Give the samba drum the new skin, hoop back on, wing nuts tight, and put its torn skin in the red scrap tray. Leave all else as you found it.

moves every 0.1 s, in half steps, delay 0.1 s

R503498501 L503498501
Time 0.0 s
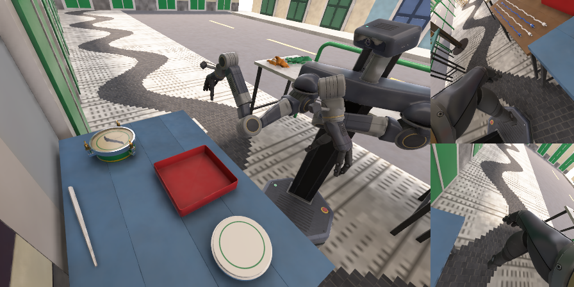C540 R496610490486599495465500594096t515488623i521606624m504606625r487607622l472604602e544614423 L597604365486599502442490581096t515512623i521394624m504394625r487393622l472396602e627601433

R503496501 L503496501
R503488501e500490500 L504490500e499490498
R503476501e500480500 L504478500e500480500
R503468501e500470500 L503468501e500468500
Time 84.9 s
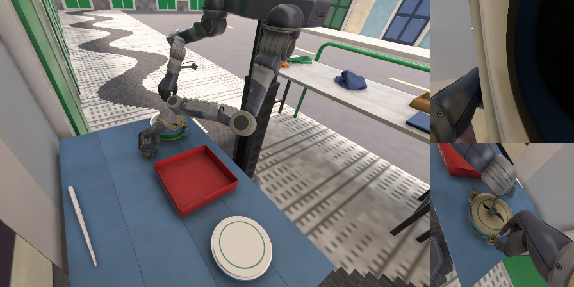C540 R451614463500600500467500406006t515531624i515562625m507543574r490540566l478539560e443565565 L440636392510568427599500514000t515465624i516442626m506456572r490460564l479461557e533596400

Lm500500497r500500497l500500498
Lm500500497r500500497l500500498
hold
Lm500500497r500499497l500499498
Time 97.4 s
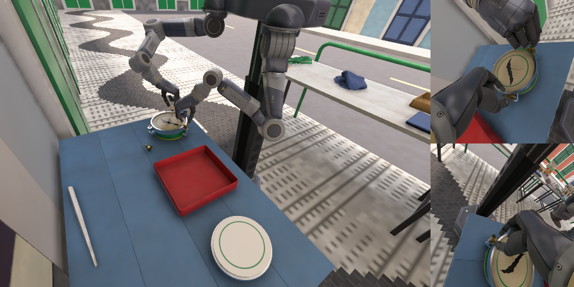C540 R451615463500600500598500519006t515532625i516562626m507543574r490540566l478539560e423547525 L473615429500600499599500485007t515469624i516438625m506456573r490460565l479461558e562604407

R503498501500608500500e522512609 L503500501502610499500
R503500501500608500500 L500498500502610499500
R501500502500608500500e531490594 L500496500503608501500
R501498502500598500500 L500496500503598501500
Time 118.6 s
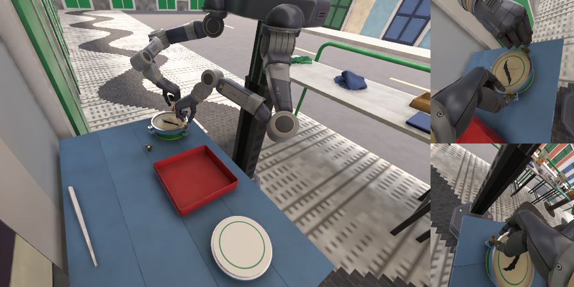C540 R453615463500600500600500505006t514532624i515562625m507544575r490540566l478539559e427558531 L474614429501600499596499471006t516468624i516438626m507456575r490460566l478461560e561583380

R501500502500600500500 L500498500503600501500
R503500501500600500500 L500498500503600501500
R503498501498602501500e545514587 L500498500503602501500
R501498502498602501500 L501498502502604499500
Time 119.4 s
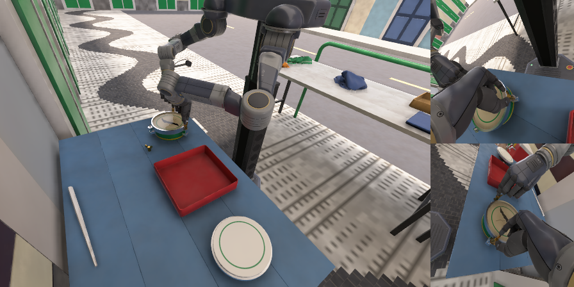C540 R453615463500600500510501401006t515532624i515562625m507544575r490540566l478539559e445569565 L474614428500600500475500403006t515468624i516438626m507456575r490460566l478461560e535564371

R500498500500602500500 L503500501500600500500
R500498500500606500500 L502500499500604500500e408456539
R498500501501608502500 L502500499500606500500e410428538
R500510500503576501500 L502508499500574500500e437438530
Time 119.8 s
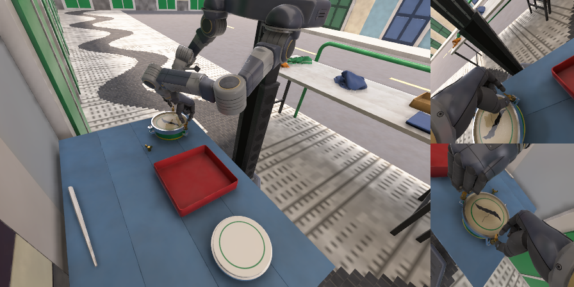C540 R453614463501600499438500421006t515532624i515562625m507544575r490540566l478539559e459588560 L474614429500600500414500448006t515468624i516438626m507456575r490460566l478461560e515557378

R503528501503518501500 L502526499500516500500e481484511
R503532501504460503500 L503530501500460500500e523520487
R502520504503418501500 L503516501498418501500e558528464
R504506503502400499500 L503504501498400501500e581536455
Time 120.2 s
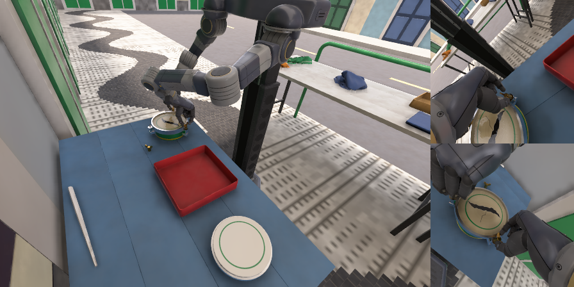C540 R453619463500600500438500422007t515532624i515563625m507544575r490540566l478539559e461592557 L474619429500600500415500448007t515469624i516438626m507456575r490460566l478461560e510552381

R504500503500402500500 L504500500501402502500
R503498501499406498500e426388517 L504498498501408502500t501500501e587528464
R503498501499412498500t499500501i500498500 L504498498500412500500
R502498499497414499500 L504498500500414500500t502499500e584516476
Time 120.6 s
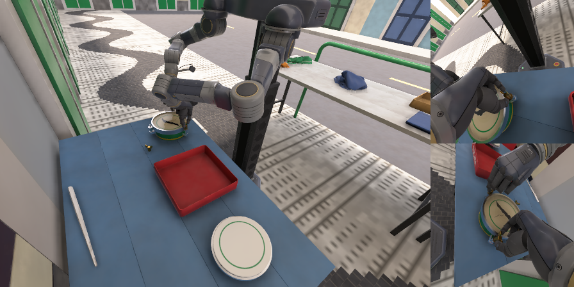C540 R453620464500600501505501400007t516531624i515564626m507544575r490540566l478539559e446568567 L474619428500600499470499405008t513469624i516437626m507456575r490460566l478461560e527558372

R499498498498412501500 L503500501501410502500t503499500i500501499e585510480
R499498498500406500500t499500500i500497499 L503500501501404502500
R502498499499404498500 L504498498501404502500e578498488
R504498498499406498500 L504500500500408500500t503499500e568514499
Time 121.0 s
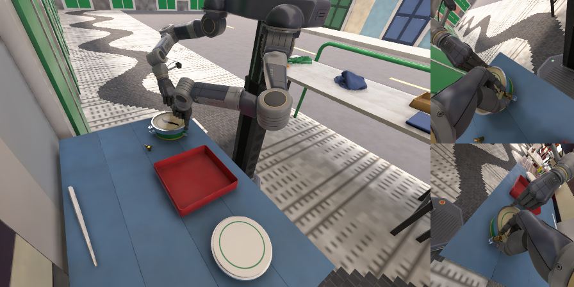C540 R452619463500600501567501426008t516531625i515563626m507544575r490540566l478539559e435557558 L474619428500600499538499407007t514469625i516437625m507456575r490460566l478461560e546561367

R504498500498410501500 L503500501500412500500i499502499e564552519
R503498501498412501500t499501499 L504498503501412502500
R503498501500412500500i500498499 L504498503499412503500e533568537
R502498499500410500500 L501498502498410501500i500502500
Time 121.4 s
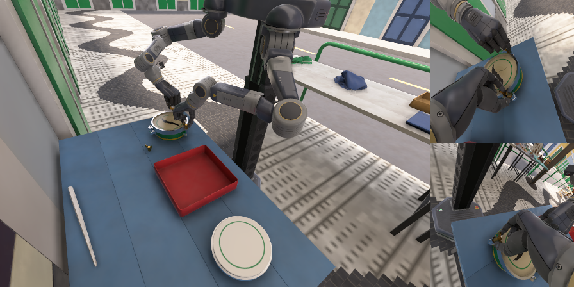C540 R453619463500600500599500484008t515530625i515562625m507544575r490540566l478539559e428557541 L474619428501600500587500451007t516469625i515437625m507456575r490460566l478461560e559569370

R503498501500402500500t498502499e483468398 L501498502500400500500
R501500502501394502500t498503499 L500498500500392500500
R500500500501392502500e499468399 L500496500498390501500t501499499
R503492501500414500500i500499500 L501490502498412501500
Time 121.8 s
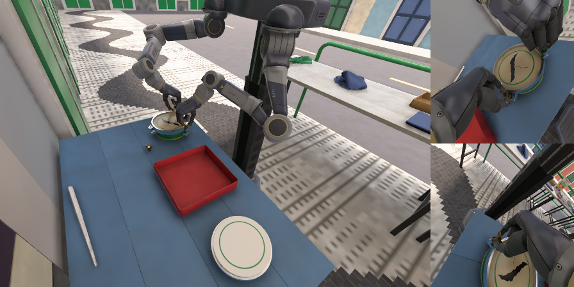C540 R453619463500600500582500557007t516530624i515561625m507544575r490540566l478539559e424552520 L474619428500600501597500524008t516470625i515438625m507456575r490460566l478461560e559588384

R501474502500470500500 L504476503497470499500t501497499
R501468502501530502500t497503499e494486525 L504468503497530499500
R501480502499576503500e494504562 L502480504499576498500i500499500
R503494501500600500500t501500500i500501500e498518585 L503496501499600498500t499500500
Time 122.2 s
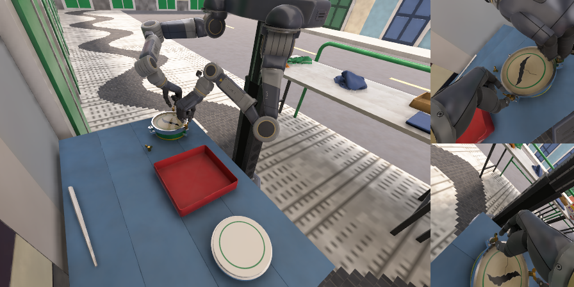C540 R453614463500600500578500563005t513533624i516561625m507544575r490540566l478539559e424548514 L474614429500600500595500532006t516468624i515439625m507456575r490460566l478461560e553595391

R501500502500606500500t502499501e507534600 L504500500500606500500
R501500502500602500500t502498501 L503500501502604499500
R501498502500598500500e523526600 L501498502502600499500
R501498502500596500500e527512595 L500498500503596501500e474438464
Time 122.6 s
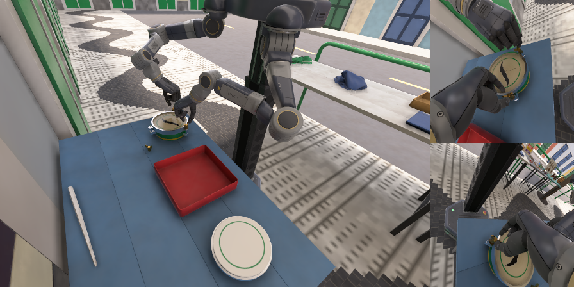C540 R453614463500600500599500490006t515532624i516561625m507544575r490540566l478539559e426554535 L474614428501600499590499456006t515468624i516438625m507456575r490460566l478461560e560578375

R502500504498596501500 L500498500503596501500
R503500501498598501500e535502588 L501498502503598501500
R503498501500594500500 L501496502501596502500
R501498502500590500500 L501498502501592502500
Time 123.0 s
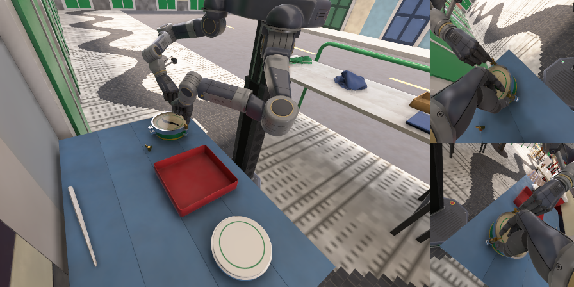C540 R453614463499600500567501425006t515531624i516562625m507544575r490540566l478539559e432555555 L474614428500600499538499407006t515468624i516438625m507456575r490460566l478461560e551567369

R503500501499588498500e535516546 L501500502503588501500
R504500500499586498500e553570537 L502500499500588500500
R504498500500586500500e559594521 L502498499500588500500
R502498499501592502500 L501498502500590500500
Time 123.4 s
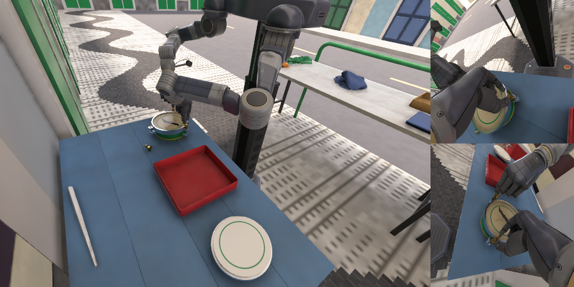C540 R453615463501600500507500400006t515531624i516562625m507544575r490540566l478539559e441561566 L474614428500600500471500404006t515468624i516438625m507456575r490460566l478461560e534563371

R500500500501596502500 L503500501500594500500e412470535
R497498499501602502500 L502500499498600501500
R499498498501606502500 L502500499498606501500e413436541
R501500502501586502500 L503500501500584500500e429428533
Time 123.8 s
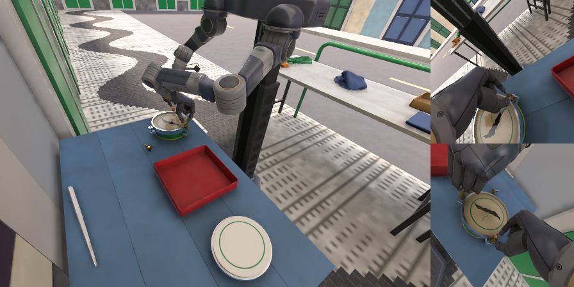C540 R453614463501600500438500422006t515531624i516562625m507544575r490540566l478539559e453582561 L474614429500600500414500448006t515468624i516438625m507456575r490460566l478461560e515557378

R504502503503542501500 L502498499500538500500
R504502503503510501500 L503500501500508500500
hold
hold
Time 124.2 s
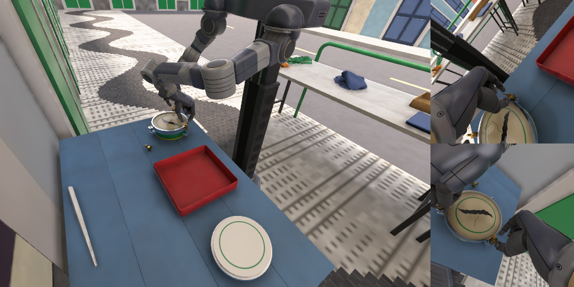C540 R453614463500600499418500443006t515531624i516562625m507544575r490540566l478539559e458593550 L474614429500600500403500474006t515468624i516438625m507456575r490460566l478461560e506548383

R502520499503484501500 L504518498500484500500e510508493
R504534498500464500500 L504532498501464502500e522520485
R503524501500446500500 L504524498500436500500e544524471
R503508501500432500500 L504508500500414500500e563522459
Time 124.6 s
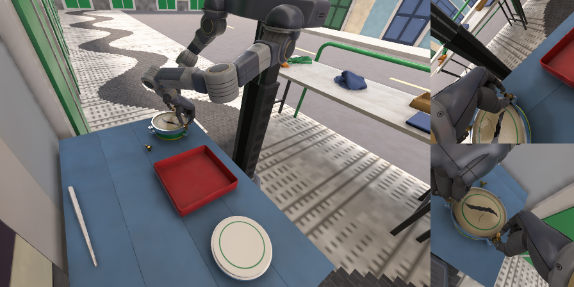C540 R453619463500600500430500429007t515531624i516562625m507544575r490540566l478539559e456589555 L474618428500600500410500456006t515468624i516438625m507456575r490460566l478461560e508550381

R504500500500426500500i500500501 L504500500500404500500e578522454
R504500500500424500500 L504498500501402502500
R504500500499424498500t499500500 L502500499501402502500e592518461
R503498501499426498500 L502500499500402500500t502499501
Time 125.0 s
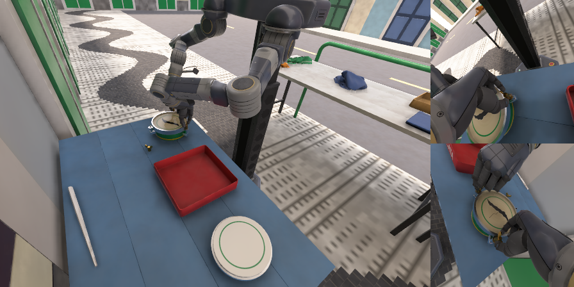C540 R453619463499600501479501402008t516531624i515564626m507544575r490540566l478539559e446571565 L474619428500600500462500407007t514469624i516438625m507456575r490460566l478461560e524555372

R503498501499428498500e449406482 L504498500500404500500i499500501e590508475
R503498501499432498500t499501500 L504500500501410502500
R502502499497448499500 L503504501501436502500t503499500e555498490
R504508498497468499500 L501508502500464500500t500500499
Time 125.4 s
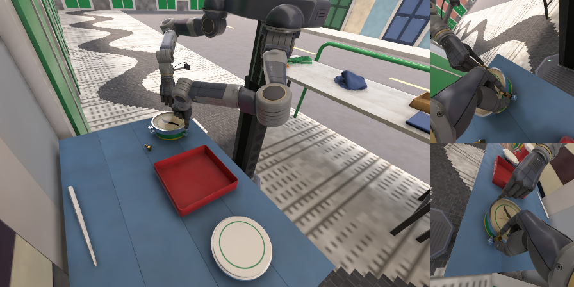C540 R453619463500600501530501405007t515531624i515562626m507544575r490540566l478539559e435551563 L474619428500600500529500404007t515468625i515437626m507456575r490460566l478461560e544557366

R504510500500480500500 L501510502500480500500i500499500
R503508501500486500500 L501508502500486500500
R503504501500492500500 L503504501500492500500i500499500
hold
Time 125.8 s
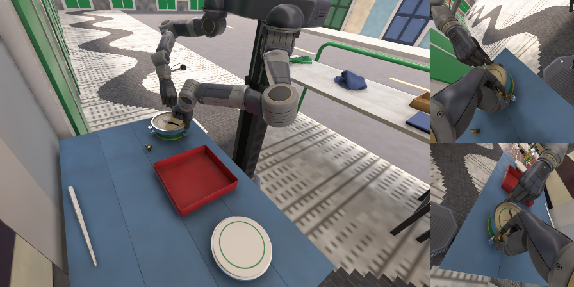C540 R453621463500600500543500410006t515532624i516562626m507544575r490540566l478539559e434551560 L474620428500600500544500410006t515469624i515438626m507456575r490460566l478461560e548557365

Li500499499
Ri499501499
R503502501500500500500t500504500i500495500 Lt500498500i500504500
R504502503500496500500t500505500 L502502499500498500500t500496500i500503500
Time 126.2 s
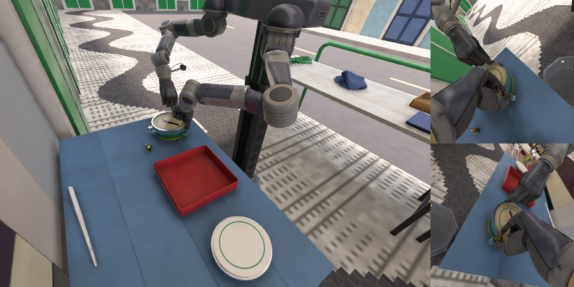C540 R453621463500600500544500410006t515532625i515562625m507544575r490540566l478539559e434552560 L474621428500600500544500410007t515469624i515438625m507456575r490460566l478461560e549557365

R504502503500494500500t500501500 L504502500500494500500i500503500
R501502502502492499500t501503499i501496499 L504502500497492499500t500496500i501505500
R501502502502492499500t501508498i501493498m500500499r500500499 L502502499497492499500t500499500i500501500
R504502503500494500500t501513496i502487495m500500497r500500497l500501498 Lt501493498i501507498m500500498r500500499l501500498
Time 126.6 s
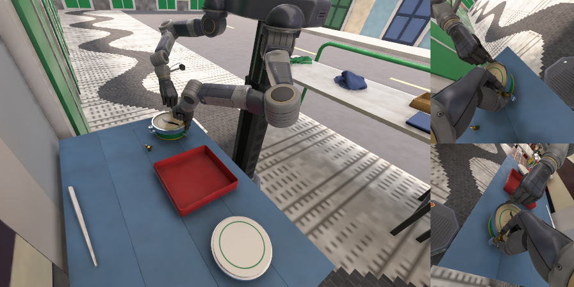C540 R453621463500600500548500413004t515533625i516559626m507544575r490540566l478539559e434552560 L474620429500600500549500413002t515466624i516441626m507456575r490460566l478461560e550557365

R504502503t501519494i503481493l501500497 Lt502486495i502512495m500500497r500500497
Ri503481492m500500497r500500497l501501497 L503502501500500500500t502484494i503515494m500500497l501500497
Rm500500497r500500497l501501498 Lt502483494i503516494m500500497r500500497
Rm500500497r500500497l501500498 Lm500500497r500500497l501500497
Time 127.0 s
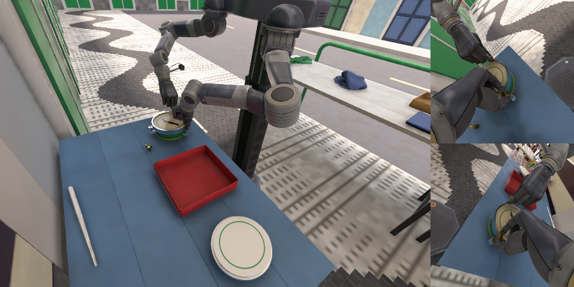C540 R453621463500600499550499413002t515535624i515559626m507544571r490540563l479540556e434553559 L474621428500600500550500414000t515464624i517442625m507456572r490460563l479461557e550557365

R504498503503494501500m500500497r500500497l500500498 L503496501500496500500m500500497r500500497
R504492503503488501500 L503490501500490500500m500500497r500500497l500500498
R504480503500486500500m500500497r500501497l500500498 L503480501500486500500m500500497r500500497l500500498e504480494
R504470505500488500500e493482494 L504472500498488501500
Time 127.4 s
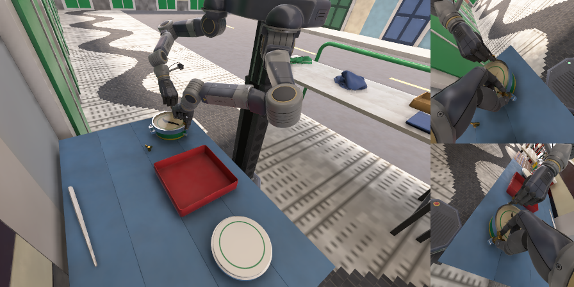C540 R453620463500600500555500416002t515535624i515560626m507544568r490540560l479540554e434553559 L474619429500600501555501416000t515464624i517442625m507456568r491460560l479461555e551556365

R510474522i504480492m500500497r500501498l500501498 L512478497498508501500m500500497r500499498l500499498
R516486543500502500500i503487495m500500497r499501498 L518488491500530500500
R520510557500506500500 L527494487500550500500m500500497l500499498
R521532559500508500500 L534494484500564500500m500499498r499499499
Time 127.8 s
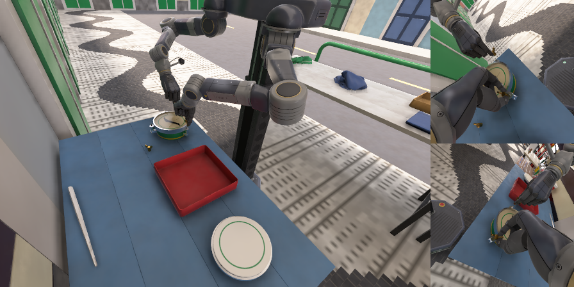C540 R455616469500600500557500418000t515539623i519553624m507544564r490541557l478541552e435549563 L477616427500600500544500410000t515464624i517442625m507456565r491460558l479460552e552553364

R516552543500506500500t502513495m500501499r500502499l500501499e530518535 L538496482500574500500e478502504
R510566522e516526510 L540502481499580498500e463496502
R504562509e508528498 L536518483499572498500t503484495r500499499l500499499e461498503
R503544505500502500500 L533536485500560500500e466506507
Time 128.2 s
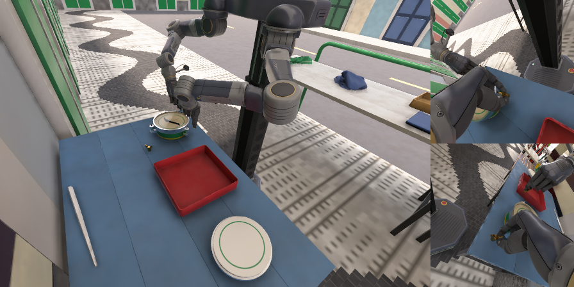C540 R458628477500600500554500416000t515540623i519553624m507545563r490543556l478542551e442553571 L485616423499600500490500401000t515464624i517442625m507455563r490459557l479459551e548554365

R503530505t504513495i500486494 L525556488500548500500e471516509
R504522503t503510496i500488495 L519566493500536500500
R503512501501502502500t501504499i500496499 L512558497500526500500
R503504501t499500500i501501500 L507542497500516500500
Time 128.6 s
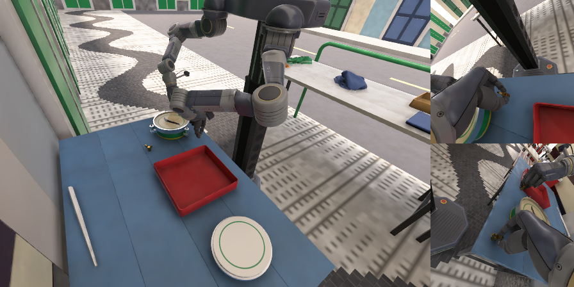C540 R458634477500600499553499415000t515539623i518552624m507545563r490543556l478542551e444557571 L490628421500600501458500409000t516464624i517442625m507455563r490458556l478458550e542557366

R503502501500504500500t500499500i501503500 L504530498500508500500
R503502501500504500500t500497500i500504500 L503522501t501487495i501513495r500499500
Rt500496500i500504500 L503510501498502501500t500495499i500505499
R503498501500502500500t500493500i498507500m500499505r500499502l500499501 Lt500501500i500499500r500501500
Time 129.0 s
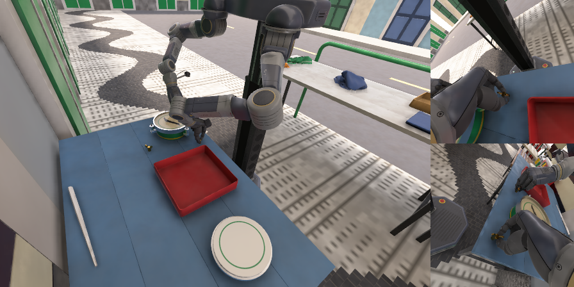C540 R458635478500600500551500414000t514537623i519556625m507545563r490543556l478542551e444557571 L490634420500600501453500412001t516464624i516442625m507455563r490458556l478458550e540561368

Rt501494501i498507501m500498507r500498506l501498505 L503500501500504500500t500502500i501498500r500501500
Rt501495501i497506501m500498508r500498504l500498504 L501500502500504500500t500503500i500497500
Rm499500506r500497504l501498506 Lt500503500i500496500
Rr500498504 Lt500504500i499495500m500499503r500501504l500500503
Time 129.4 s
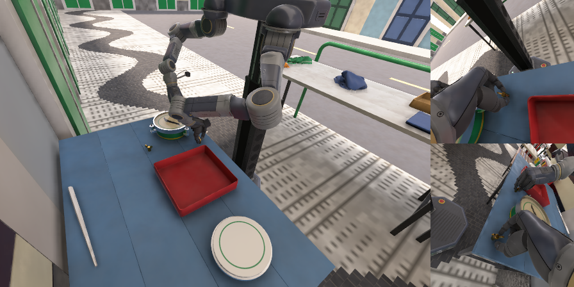C540 R458635478500600500550500413008t515530624i516564625m507543571r490541560l478540555e444557571 L490634420500600500451500413005t515467624i516439625m507455563r490458556l478458550e539561368

Rl501500504 L502498499500500500500i499497500m500500505l500501503
Ri499500500m500500502l500500502 Lm500501505r500501507l501502506
Rr500501502 Lm500503505l500501503
R502494499 L503494501m500502505r500500504l501502503
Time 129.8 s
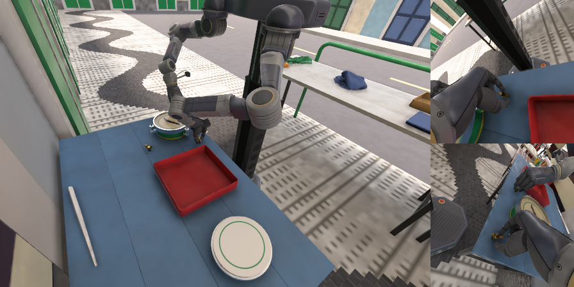C540 R458635478500600500550500413010t515529624i515565626m506543574r490539564l479539559e444557571 L490634420500600500451500413010t515471624i515435625m507456568r490460562l479460555e539561368

R502472499r500501502 L503472501l501501503e497482495
R502452499500502500500t500496500i500503500 L500452500500498500500t500504500i500497500r500500502e502472490
R496448495500514500500 L496450500500484500500m499499502l500500502e511478490
R490452487500532500500i500503500 L491458500500466500500e524488491
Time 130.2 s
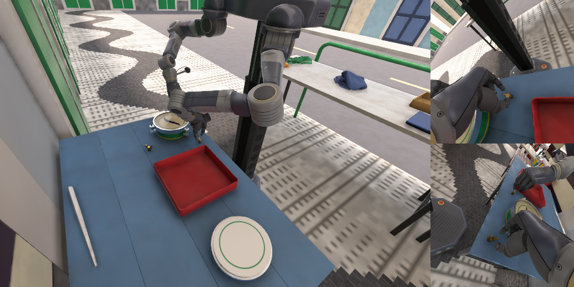C540 R458628477500600500548500412012t515527625i515566626m506543574r490540566l478539559e444554572 L490627420500600500452500412012t515473624i515434625m507457572r490460565l479461558e540558367

R483456477500554500500e515512513 L484466499500446500500e542492491
R475462470500570500500e536562512 L479474499500428500500m500500501e556498491
R468466464500582500500e539592495 L475476499500416500500e563500493
R464468462499588498500e529598473 L472476498500412500500e562496495
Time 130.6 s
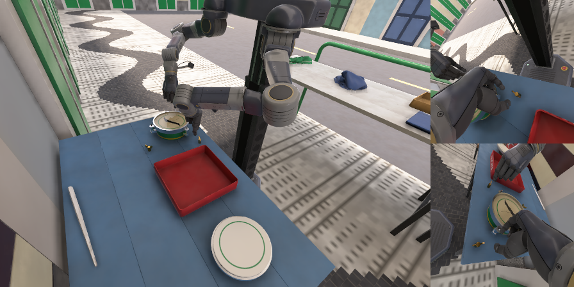C540 R453619472500600500507500400016t515525624i515568626m506543575r490540566l478539559e448557575 L485620420500600500496500400015t515475624i516432625m506457574r490460566l479461559e548556365

R462476462494588487500 L472478498500410500500e554490497
R461488465488584479500 L471480498500410500500e544480495
R467498471485576478500 L471484498504412500500e531478496
R473500475487568482500 L473488499508414498500e525498501
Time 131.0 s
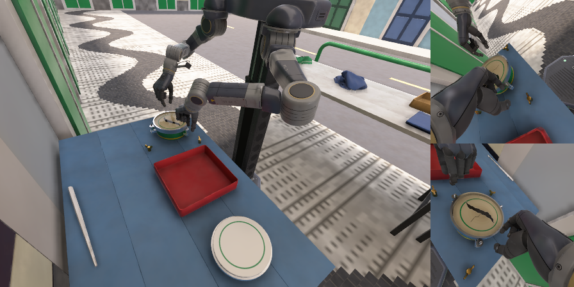C540 R445614464509599492445498416016t515525624i515568626m506543575r490540566l478539559e455578569 L479616419500600500560500420015t515475624i516432625m506457574r490460566l479461559e560553364

R477500480489554485500 L475490499514414498500e527534511
R483502483492540488500 L474494497519412498500e525558519
R491502491495522494500 L473498495519410498500e515574528
L471500496519412498500e505590539
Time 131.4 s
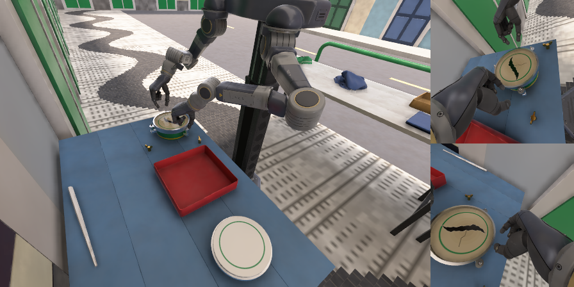C540 R440615459515597480419500442016t515525624i515568626m506543575r490540566l478539559e461590560 L473614419499599512596504473015t515475624i516432625m506457574r490460566l479461559e565558366

L472500498519416498500e493596547
L477500498517424499500e481586549
L481500498514438498500e476566542
R503498501 L486502498510452498500e474546534
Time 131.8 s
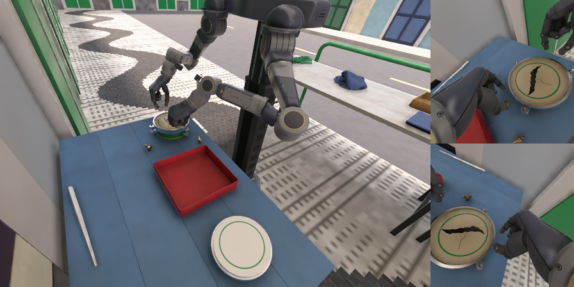C540 R440615459514597479418500443016t515525624i515568626m506543575r490540566l478539559e462591559 L466614419490597523595502533015t515475624i516432625m506457574r490460566l479461559e565578375

L493502499504472498500
hold
L503500501500500500500
hold
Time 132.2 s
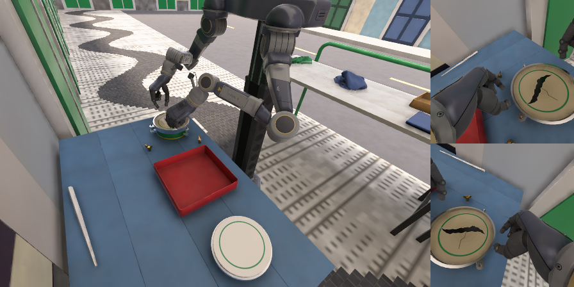C540 R440615459514597479418500443016t515525624i515568626m506543575r490540566l478539559e462590560 L465614418487596524587500549015t515475624i516432625m506457574r490460566l479461559e561584380

R503502501500502500500 L503502501
R509516509500506500500 L503518505500506500500
R515534517502510499500 L503536507500510500500
R513540514 L503544507500508500500
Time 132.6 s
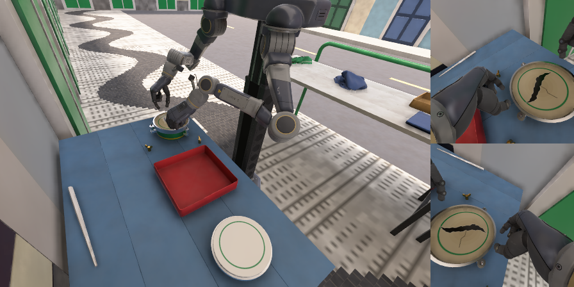C540 R441617460514597479416500445016t515525624i515568626m506543575r490540566l478539559e464591560 L465617419488596524589500546015t515475624i516432625m506457574r490460566l479461559e562584380

R509540505 L502542504
R507526497 L499526507
R506510490 L496508511
R506500490 L495500513
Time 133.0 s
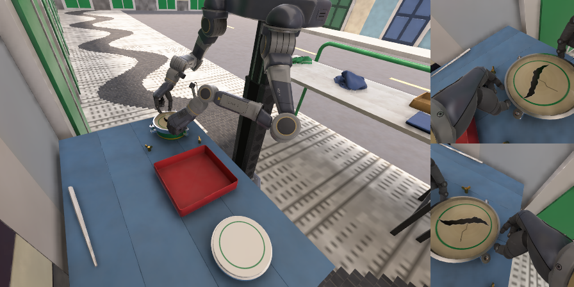C540 R443624460514597479415501447016t515525624i515568626m506543575r490540566l478539559e469592562 L465625420488596525590500544015t515475624i516432625m506457574r490460566l479461559e564586383

R507498492 L497498512
R508498494498500501500
hold
Rt503501500 Lt502500500
